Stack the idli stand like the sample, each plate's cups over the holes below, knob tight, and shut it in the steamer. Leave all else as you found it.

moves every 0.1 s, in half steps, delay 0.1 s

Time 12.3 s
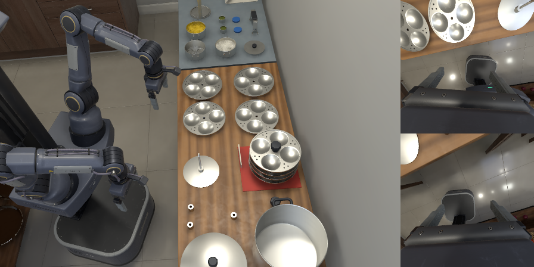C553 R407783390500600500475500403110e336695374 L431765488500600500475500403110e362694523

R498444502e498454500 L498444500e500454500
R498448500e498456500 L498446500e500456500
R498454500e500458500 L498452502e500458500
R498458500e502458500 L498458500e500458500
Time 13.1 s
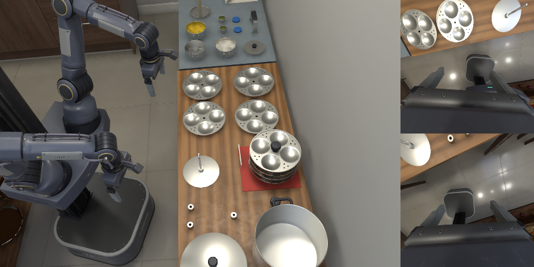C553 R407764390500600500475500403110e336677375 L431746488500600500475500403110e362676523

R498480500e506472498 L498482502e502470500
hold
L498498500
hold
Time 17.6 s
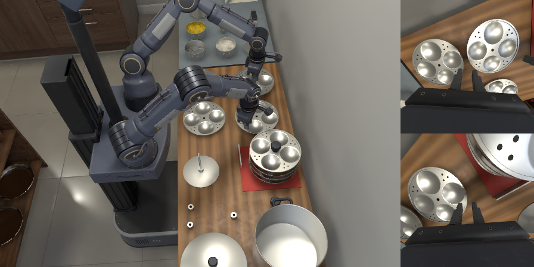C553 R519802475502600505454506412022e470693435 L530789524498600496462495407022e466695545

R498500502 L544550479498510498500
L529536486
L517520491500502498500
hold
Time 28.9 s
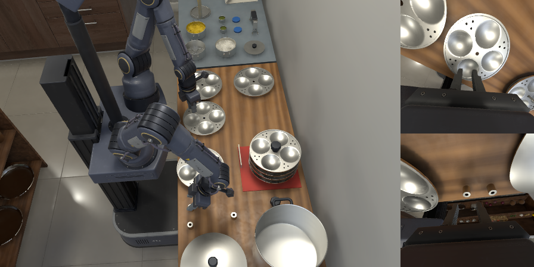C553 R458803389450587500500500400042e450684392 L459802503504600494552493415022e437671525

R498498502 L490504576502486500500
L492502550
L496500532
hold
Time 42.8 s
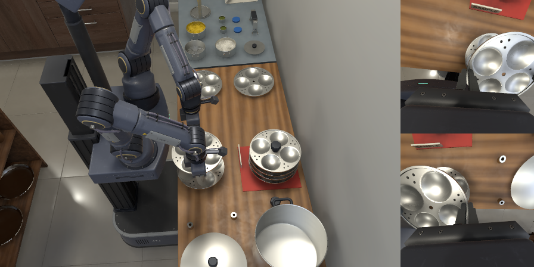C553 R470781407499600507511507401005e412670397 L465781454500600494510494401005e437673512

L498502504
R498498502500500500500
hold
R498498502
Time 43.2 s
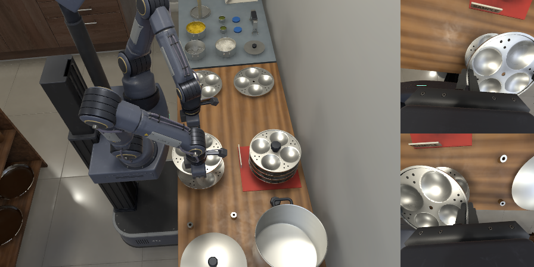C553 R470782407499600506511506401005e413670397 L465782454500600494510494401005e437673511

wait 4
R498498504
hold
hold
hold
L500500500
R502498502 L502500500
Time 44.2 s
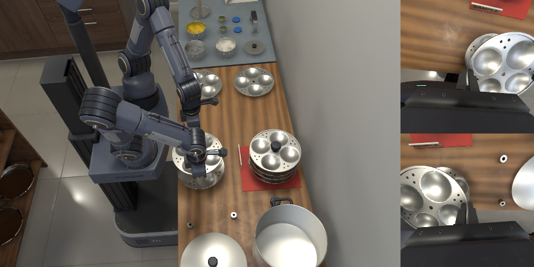C553 R470782407499600506511506401005e414670397 L465782454500600494510494401005e437673511

R504502502 L504502500
R502506504 L502506502
R498508504 L500510502
R496510504 L498510502
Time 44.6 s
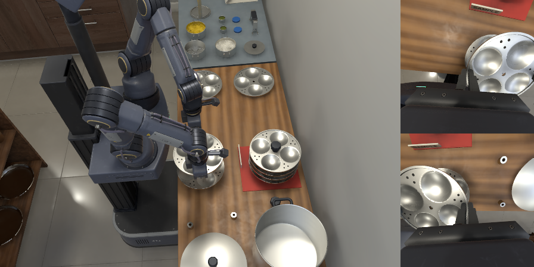C553 R471783407499600506511506401005e415670397 L466783454500600494510494401005e438674511

R498510502 L498510500
R498510502 L498510500
R498510502 L498510500
R498510504 L498510500
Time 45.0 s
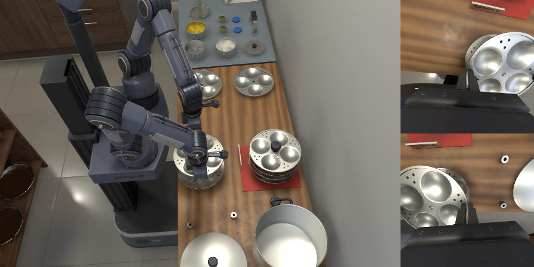C553 R471786407499600506511506401005e417670397 L466786454500600494510494401005e439674510

R498510502 L498510500
R498510504 L498510500
R498508504 L498508502
hold
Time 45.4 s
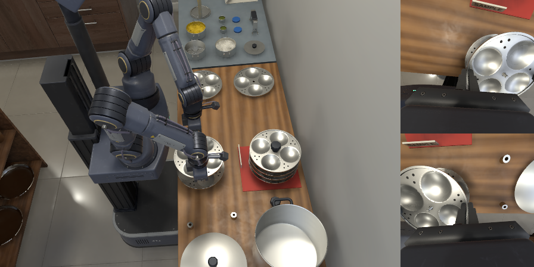C553 R471788407499600506511506401005e420671397 L466788454500600494510494401005e440675508

hold
hold
R498516502 L498516500
R498536502 L498536500
R498550502 L498550500
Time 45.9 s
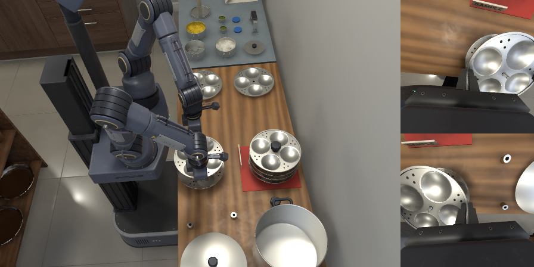C553 R471790407500600506511506401005e422671397 L465790454501600494510494401005e441676507

R498552502 L498552500
R496540502 L498542500
R496528504 L498528502
R498516504 L498516502
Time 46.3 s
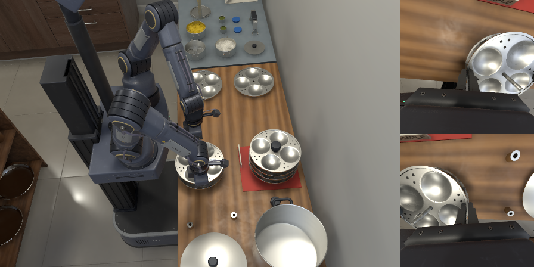C553 R471799407499600506511506401005e432674396 L465799454500600494510494401005e445680501

R498512504500500500514 L500512500500500500514
L500506500
hold
hold
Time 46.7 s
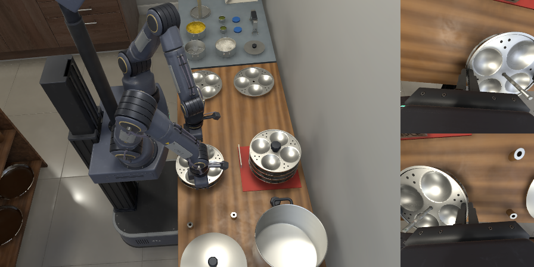C553 R471803407500600506510506401005e436675397 L466803454500600494510494401005e446681499

R498498502
hold
hold
hold
R500484500 L500484504
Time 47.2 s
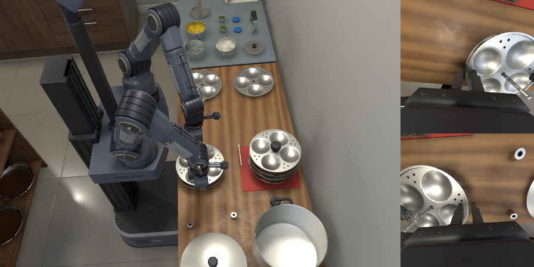C553 R471803407499600506511506401019e436675397 L466803454500600494510494401019e446681499

R507468492500496502523 L505468512500500500503
R528464472495484514500 L521458538498504500500
R552474452490470527500 L539460567500508500500
R565494441485460535500 L556474588500510500500
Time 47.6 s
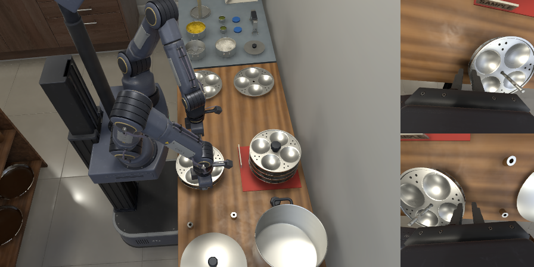C553 R473798405496600505515506401021e433674396 L467798457500600493509493401019e445679505

R565508437483456539500 L561492595500512500500
R561516434479454539500 L561502597500512500500
R563520432475454534500 L561506601500512498500
R559520438478462526500 L561506599500514498500
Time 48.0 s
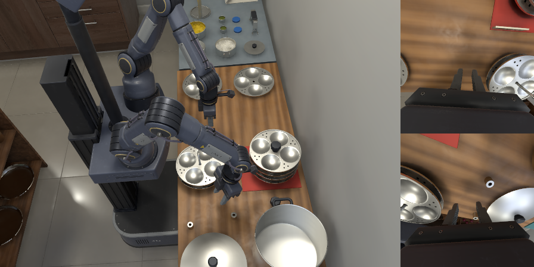C553 R486799392470595489543503410042e453683397 L480795475499600493501493400022e448678521

R552516450483472519500 L559506597500514500500
R537510463489484511500 L561508597502516500500
R522506480 L561508599502516498500
R509502491 L561508599500516498500
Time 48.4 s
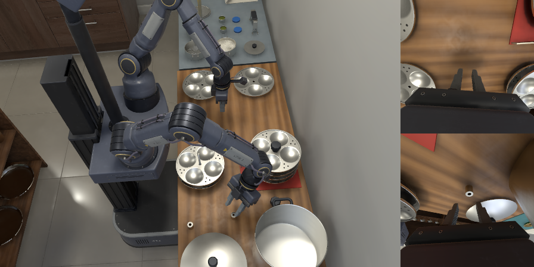C553 R498803380460587470561501421042e467694400 L495797498499600493489493401022e452681534

R502500498 L561506599500516500500
L563508599500516500500
L561508595500516498500
L561508597502516498500
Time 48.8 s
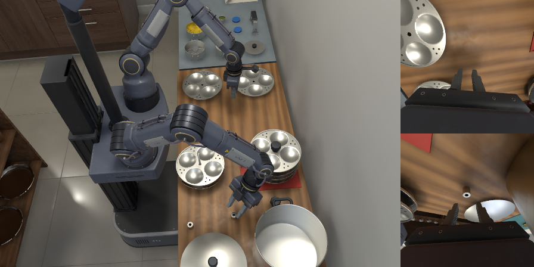C553 R499803380460587470561500421042e468695400 L508799518498600493478493403022e456686545

L563506599502516500500
L561508597500516500500
L561508595500516498500
L561508597500514498500
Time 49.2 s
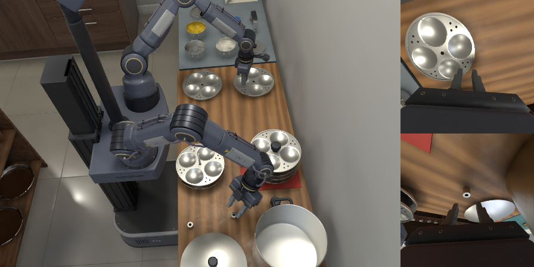C553 R499803380460587470561500421042e468695400 L519800536498600493469493405022e460693554

L561506597500514500500
L561508597500512500500
L561508595500510498500
L552506584502508498500
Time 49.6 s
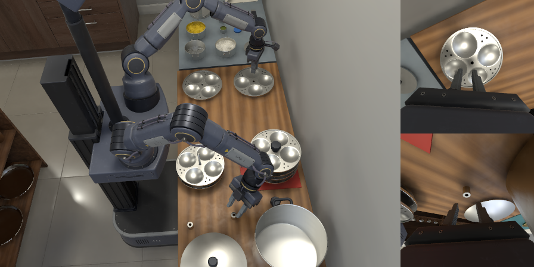C553 R499803380460587470561500421042e468695400 L532802556497600493459493409022e466704561

L543504569502506498500
L529502546
L516500527500502500500
L507498513
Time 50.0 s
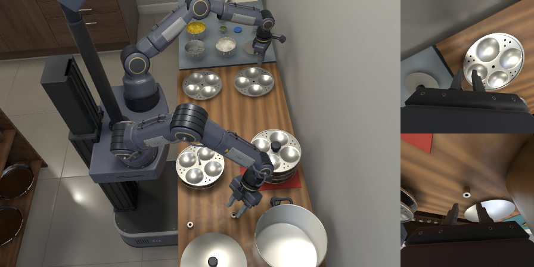C553 R499803380460587470561500421042e468695400 L542804571497600494455493411022e471715564

hold
hold
hold
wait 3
R498500498 L498498496
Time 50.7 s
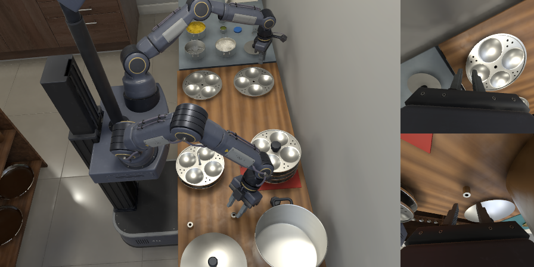C553 R499803380460587470561500421042e468695400 L543804572497600494455493411022e472717564

hold
hold
hold
R498516500
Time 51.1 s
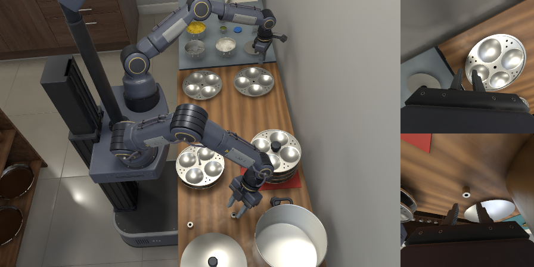C553 R499803379460587470561500421042e468695400 L543803572497600494455493411022e472717564

R498536498
R498548498
R498548500
R498536500
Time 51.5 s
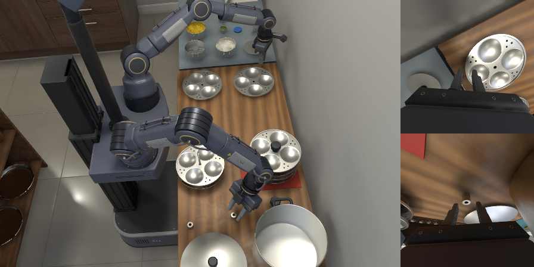C553 R499811379460587470561500421042e471699400 L543803572497600494455493411022e472717564

R498524500
R498512500
hold
hold
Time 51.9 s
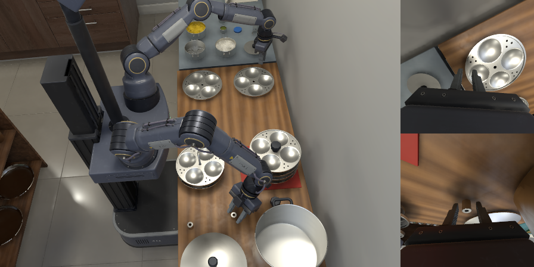C553 R499815379460587470561500421042e474703400 L543803572497600494455493411022e472717564

R498498500500500500460
R498498500500500500460
R498498500500500500460
R498498500500500498462
hold
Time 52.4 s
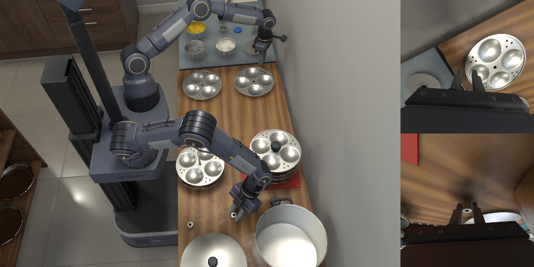C553 R499815379460587470561500421022e474703400 L543803572497600494455493411022e472717564

hold
hold
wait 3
R493482508
R487462519
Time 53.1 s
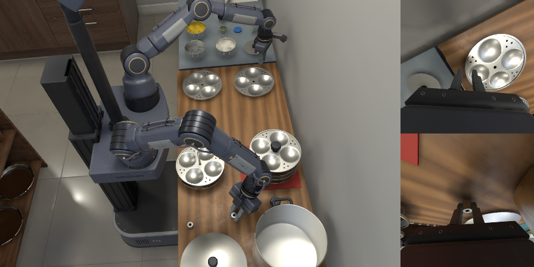C553 R499815379461587470561500421021e473702400 L543803572497600494455493411022e472717564

R473444544500502500500
R457438565500504502500
R450434581500506502500
R446432584500508500500
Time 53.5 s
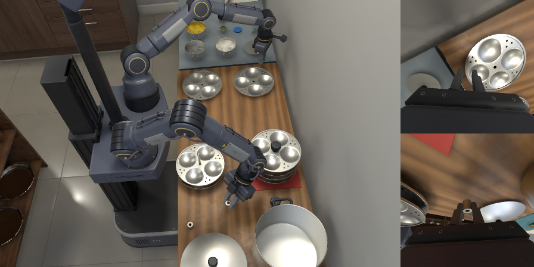C553 R493804389460587470560500420021e468694403 L543803572497600494455493411022e472717564

R446432586500508500500
R446434584500508502500
R448436584500508502500
R446436584500508502500
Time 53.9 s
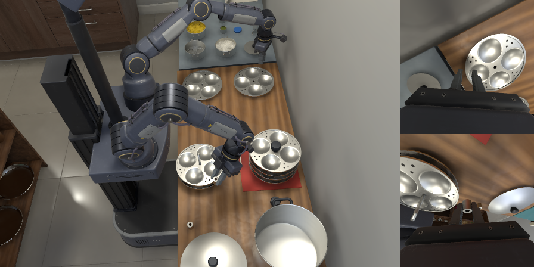C553 R482790407459587472555499417021e457682408 L543803572497600494455493411022e472717564

R446436584502508500500
R448442580502506500500
R455466571500504502500
R462490557500504502500
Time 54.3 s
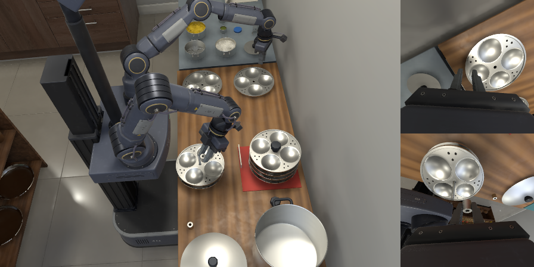C553 R471778424458587474551499414021e446675411 L543803572497600494455493411022e472717564

R477508534
R491514513
R496512502
hold
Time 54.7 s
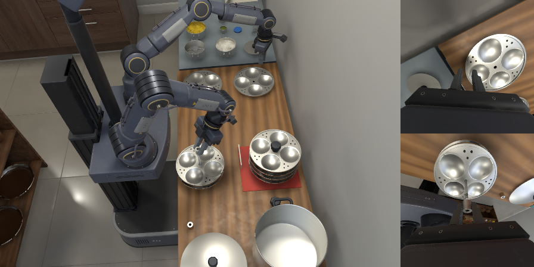C553 R468780431457586475550500413021e446675413 L543804572497600494455493411022e472717564

hold
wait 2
R500500498
R500502498
R498506498
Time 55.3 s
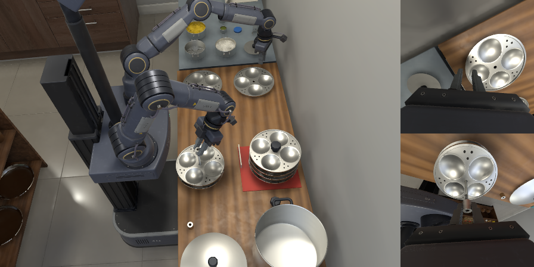C553 R468780430457587475550500413021e446675414 L543804572497600494455493411022e472717564

R498510498
R498516498
R498522498
R498542500
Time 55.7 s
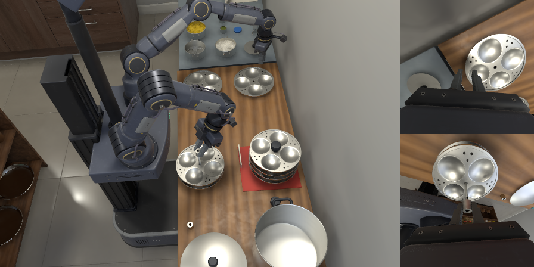C553 R468782430457587475550500413021e448675414 L543804572497600494455493411022e472717564

R498560500
R498566500
R498562498
R498546498
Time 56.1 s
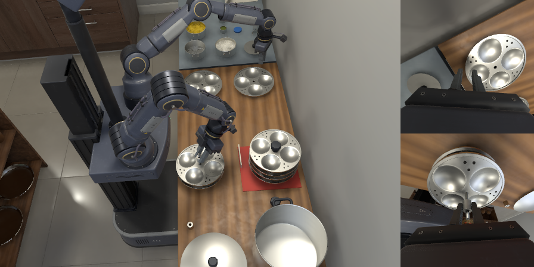C553 R468795430456586475550500413021e455680417 L543804572497600494455493411022e472717564

R498528500500500498518
R498514500
hold
hold
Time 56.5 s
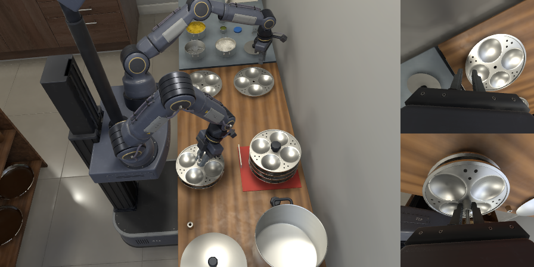C553 R468801430457587475550499413028e460683419 L543804572497600494455493411022e472717564

hold
hold
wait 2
R507480509502502500500
R520466522502504498483
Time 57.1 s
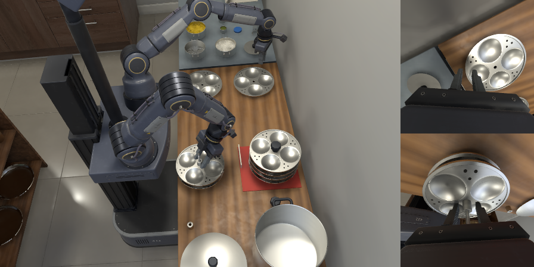C553 R468800430457587475550499413039e460683419 L543804572497600494455493411022e472717564

R543470545502510494500
R563486567505518492500
R574498578507524490500
R576504580507526488500
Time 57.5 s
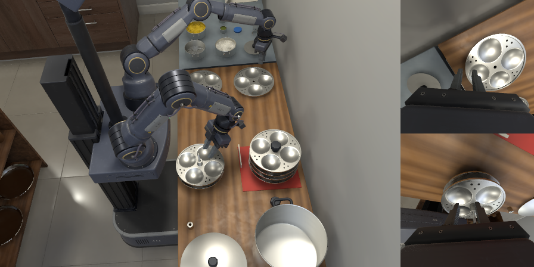C553 R476796439458588479544500410037e460683421 L543803572497600494455493411022e472717564

R574508582507528486500
R574510584507530484500
R570508585507532482500
R566508587505534482500
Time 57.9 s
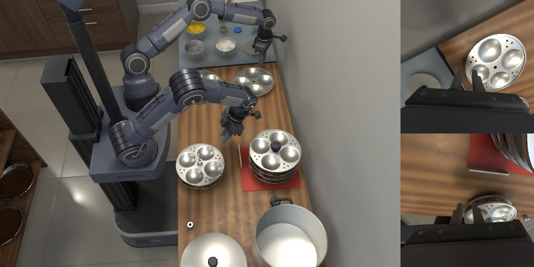C553 R494797458464593493523501403022e467689428 L543804572497600494455493411022e472717564

R561508595505536480500
R555510594505534480500
R551508600503534480500
R547508602501534482500
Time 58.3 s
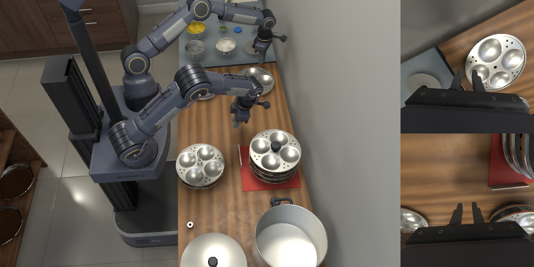C553 R507799478476597503498503400022e470693437 L543804572497600494455493411022e472717564

R538506605501534482500
R533506603499532482500
R528506604499530482500 L498498498
R526506604499528484500
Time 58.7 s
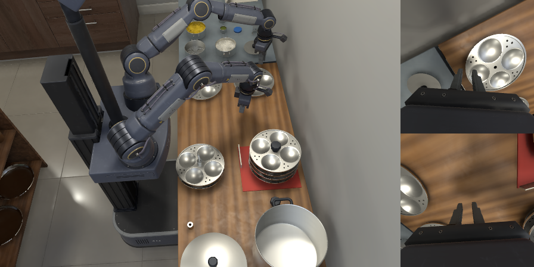C553 R515801500489599507475504403022e470698452 L543804572497600494455493411022e472717564

R523506602499526486500
R519506600497524486500
R514506585497518488500
R511504569499512492500
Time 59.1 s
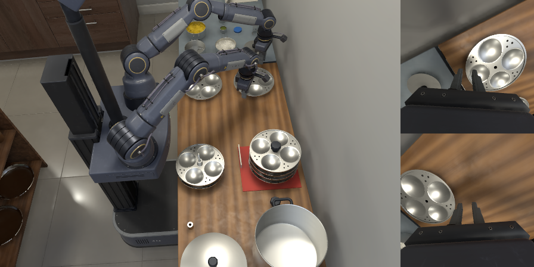C553 R519802521500600506459505409022e467707468 L543804572497600494455493411022e472717564

R509502545500508496500
R504500526
R499498510
R498498502
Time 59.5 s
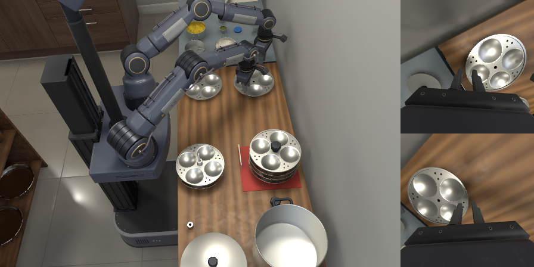C553 R521803529503600505454506411022e466715476 L543804572497600494455493411022e472717564

hold
hold
R498498498
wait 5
R498498496
hold
hold
hold
